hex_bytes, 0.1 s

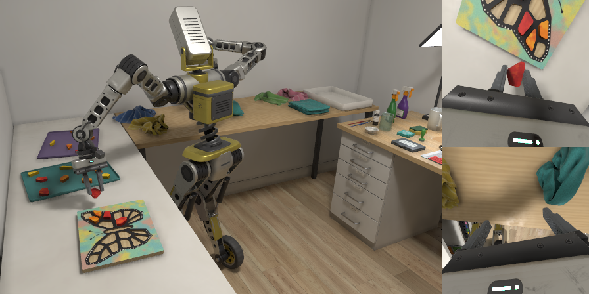R -70 492 2159, 0 100 0, 70 0 72, 110. L -447 677 1175, 17 96 -23, -80 0 -60, 33. Base. Camera 750, 1 39 92, 100 -1 0

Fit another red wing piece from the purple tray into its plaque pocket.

80080080080080080000092B84E87886480D6C8BE1800800800
